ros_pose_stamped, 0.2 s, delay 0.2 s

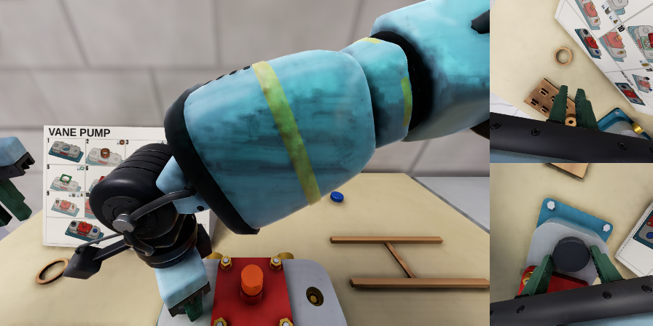R 373 91 90, 1 0 -100, 83 56 1, 59. L 441 386 186, 1 0 -100, 50 -87 0, 14. Base. Camera 236 0 407, 86 0 -51, 0 -100 0
right_pose: {position: {x: 0.3730, y: 0.0911, z: 0.0903}, orientation: {x: 0.466, y: 0.885, z: 0.002, w: 0.005}}
right_gripper: {position: 0.0585}
left_pose: {position: {x: 0.4412, y: 0.3857, z: 0.1858}, orientation: {x: 0.966, y: 0.258, z: 0.003, w: 0.000}}
left_gripper: {position: 0.0138}
base: {forward: 0.0000, left: 0.0000, turn_left: 0.000}

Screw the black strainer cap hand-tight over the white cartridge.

right_pose: {position: {x: 0.3729, y: 0.0925, z: 0.0895}, orientation: {x: 0.414, y: 0.910, z: -0.001, w: 0.002}}
left_pose: {position: {x: 0.4411, y: 0.3860, z: 0.1856}, orientation: {x: 0.966, y: 0.258, z: 0.003, w: 0.000}}
base: {forward: 0.0000, left: 0.0001, turn_left: 0.000}
